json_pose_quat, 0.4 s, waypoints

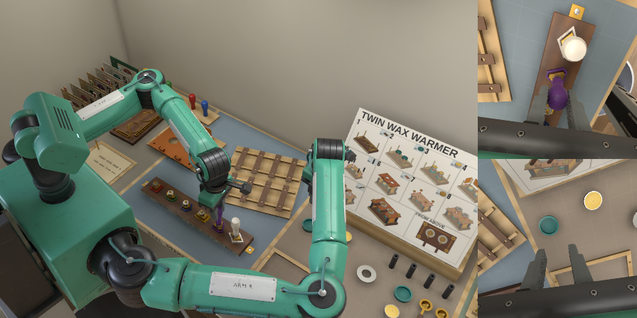R 603 -360 145, 0 0 -100, 0 -100 0, 32. L 399 -153 101, 0 0 -100, -97 -26 0, 25. Base. Camera -100 -763 1166, 47 49 -73, 71 -70 -1
{"right": {"position": [0.603, -0.360, 0.145], "rotation": [0.001, 1.000, 0.001, 0.000], "gripper": 0.032}, "left": {"position": [0.399, -0.153, 0.101], "rotation": [0.001, 0.793, -0.609, 0.002], "gripper": 0.025}, "base": [0.000, 0.000, 0.000]}

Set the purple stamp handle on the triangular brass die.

{"right": {"position": [0.603, -0.361, 0.145]}, "left": {"position": [0.399, -0.153, 0.099], "rotation": [0.002, 0.707, -0.708, 0.006], "gripper": 0.040}}
